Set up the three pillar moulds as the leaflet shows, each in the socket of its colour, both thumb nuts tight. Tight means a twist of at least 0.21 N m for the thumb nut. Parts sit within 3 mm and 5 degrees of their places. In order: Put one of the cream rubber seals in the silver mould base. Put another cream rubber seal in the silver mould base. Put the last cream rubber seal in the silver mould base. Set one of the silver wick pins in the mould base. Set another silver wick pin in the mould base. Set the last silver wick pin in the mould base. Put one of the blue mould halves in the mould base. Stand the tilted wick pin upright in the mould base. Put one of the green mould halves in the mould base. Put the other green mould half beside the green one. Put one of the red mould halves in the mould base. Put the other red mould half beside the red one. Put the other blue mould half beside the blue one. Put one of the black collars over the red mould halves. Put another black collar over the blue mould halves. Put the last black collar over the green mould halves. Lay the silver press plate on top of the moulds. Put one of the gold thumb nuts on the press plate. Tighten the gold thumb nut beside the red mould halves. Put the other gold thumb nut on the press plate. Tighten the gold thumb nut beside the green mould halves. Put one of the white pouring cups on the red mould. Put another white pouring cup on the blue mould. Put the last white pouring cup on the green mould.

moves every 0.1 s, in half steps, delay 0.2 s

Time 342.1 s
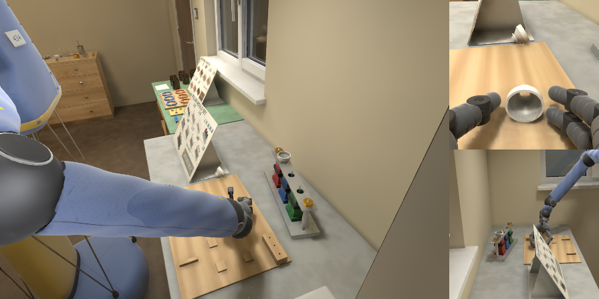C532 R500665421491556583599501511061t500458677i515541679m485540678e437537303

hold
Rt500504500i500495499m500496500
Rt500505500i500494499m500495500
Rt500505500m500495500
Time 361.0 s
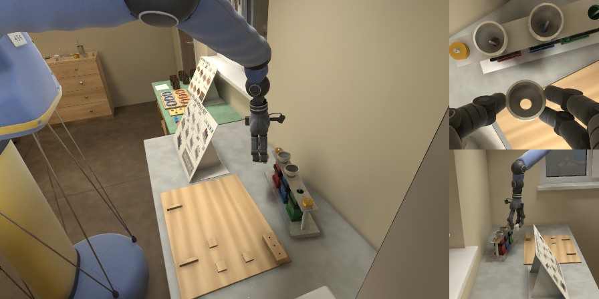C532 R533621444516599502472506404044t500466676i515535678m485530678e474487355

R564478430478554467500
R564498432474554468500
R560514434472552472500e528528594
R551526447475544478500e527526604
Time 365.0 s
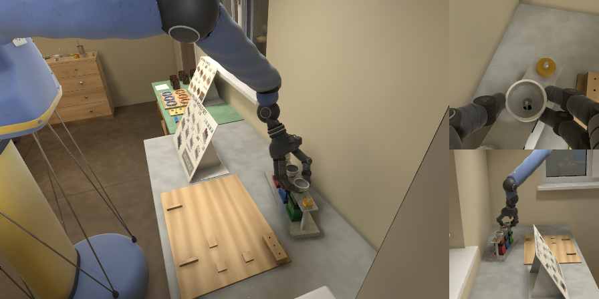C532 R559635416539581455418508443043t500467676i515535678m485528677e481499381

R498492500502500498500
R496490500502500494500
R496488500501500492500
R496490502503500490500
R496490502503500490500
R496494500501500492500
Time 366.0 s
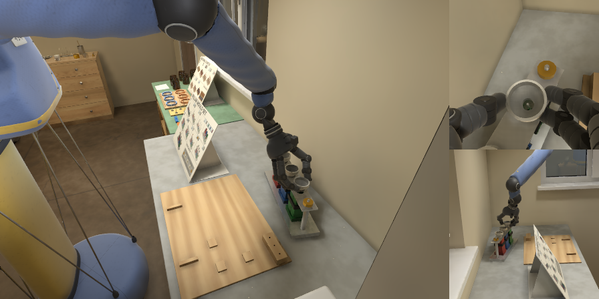C532 R559633416546578457419516444043t500467676i515535678m485528677e480498377

R498500500
R498502500
R498504500
R498504502i500494499
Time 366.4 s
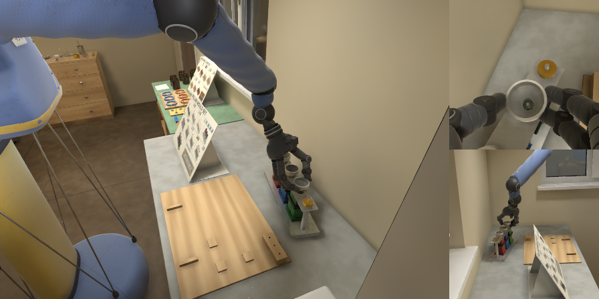C532 R559634416545578457419516444043t500467676i515535678m485528677e480498377

R498504502
R496504502
hold
R498504502
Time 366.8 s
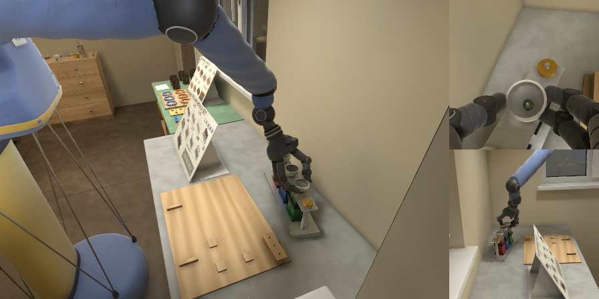C532 R559634416545578457419516444042t500467676i515534678m485528677e480499378

Ri500495499m500501501
hold
hold
R496500500t500502500i500497500
R496498500t500499500i500499500m500499500
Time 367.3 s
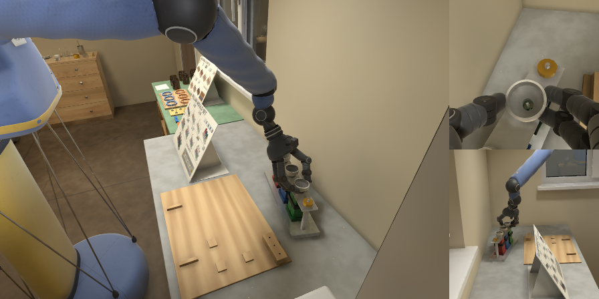C532 R559634416545578457419516443043t500467676i515534678m485528677e480499378

Rt500499500i500502500m500502500
Rt500498500i500503500m500504500
Rt500497500i500504500m500505500
R496496502t500492500i500508500m500513501
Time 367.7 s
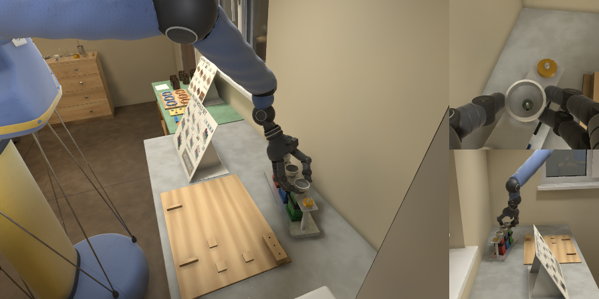C532 R559635416545578457419516443046t500465676i515536678m485528676e480499377

Rt500492500i500506500m500517502
Rt500494500m500519502
Rm500507501
Rm500499500
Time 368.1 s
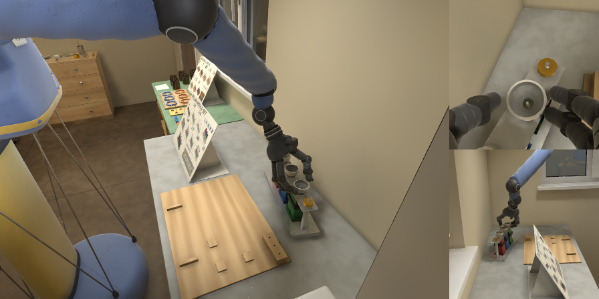C532 R559635416545578457419516444065t500457676i515543678m485544678e480499377

Rt500499500m500497500
hold
hold
R498488500
R498478500
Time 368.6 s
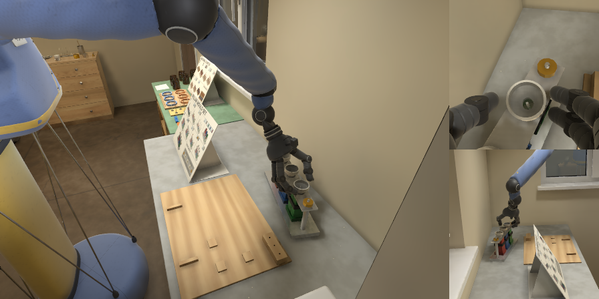C532 R559634416545578457419516444066t500455676i515543678m485544678e480499377

R498466502
R496458502e500480498
R496444502e498470494
R494432500e495462488
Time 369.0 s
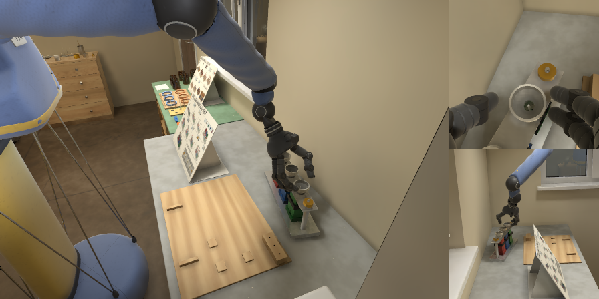C532 R559629416546578457419516443066t500455676i515543678m485544678e480495376

R486426495
R473424492
R455424485
R441428480
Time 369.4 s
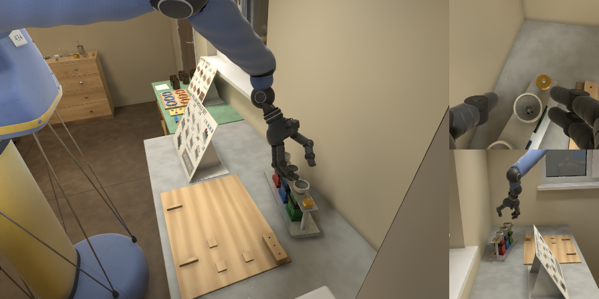C532 R557615415546578458419517443066t500455676i515543678m485544678e478486371

R432434478
R432442476e483462461
R441454480e484452475
R455466485e490454495
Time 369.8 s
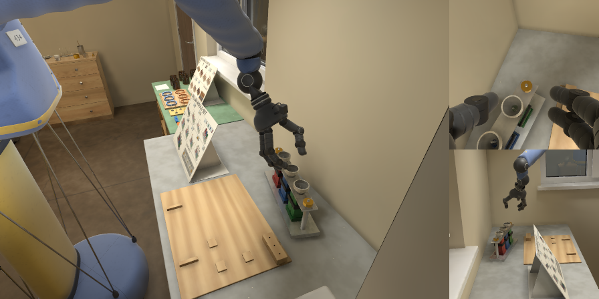C532 R544601410546578458420517443066t500455676i515543678m485544678e475476360

R474478494e494470502
Re500494504
hold
R498498502500500502500
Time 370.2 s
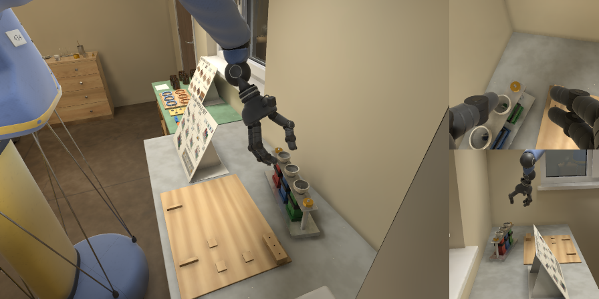C532 R538597408546578458419517443066t500455676i515543678m485544678e473469359

hold
hold
hold
hold
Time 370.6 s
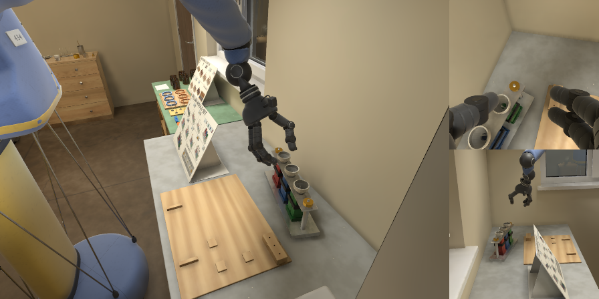C532 R538597408545578458419516443066t500455676i515543678m485544678e473469359

hold
hold
hold
hold
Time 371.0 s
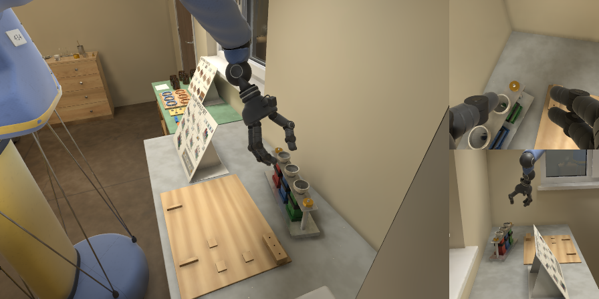C532 R538597408545578458419516443066t500455676i515543678m485544678e473469359

hold
hold
hold
hold
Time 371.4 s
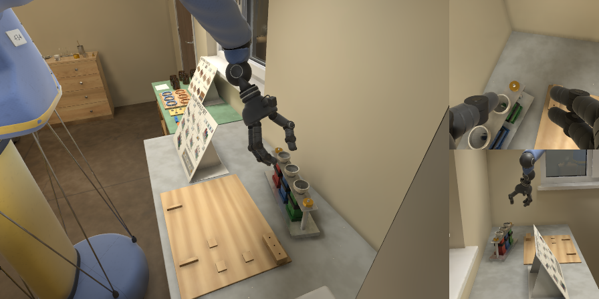C532 R538597408545578458419516443066t500455676i515543678m485544678e473469359

done
